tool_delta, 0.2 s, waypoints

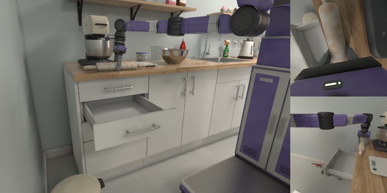R -182 178 1172, -13 99 -6, -44 0 90, 55. Camera 1107, 1 30 95, 100 -2 0

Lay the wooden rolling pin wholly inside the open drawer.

R503497482500500501490
